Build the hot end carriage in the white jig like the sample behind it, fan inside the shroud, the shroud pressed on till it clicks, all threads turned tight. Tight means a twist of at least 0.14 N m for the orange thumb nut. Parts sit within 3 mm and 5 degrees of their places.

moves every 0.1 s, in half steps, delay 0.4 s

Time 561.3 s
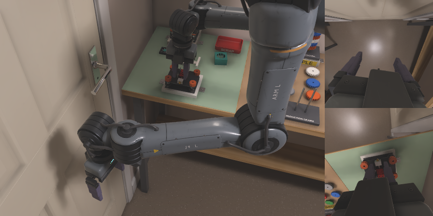C546 R516694471500600500405500531029e596637461 L463700365500600500547500588094e552637360

R479528594
R477528593
R477528593501498502500
R479528593
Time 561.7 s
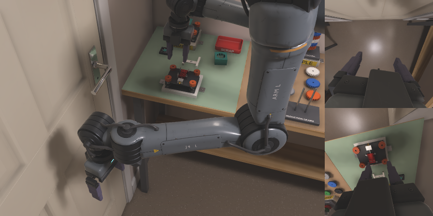C546 R513687486500600500405500530053e591636457 L463700365500600500547500588094e552637360

R481528593
R479528590500498500500
R481530576
R485530558
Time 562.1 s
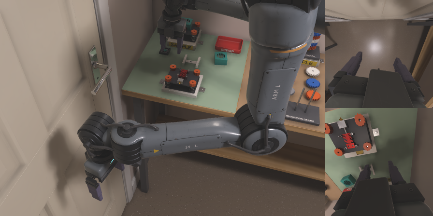C546 R507694509500600500404500529054e583635477 L463700365500600500547500588094e552637360

R494528535
R498522517
R500512504
hold
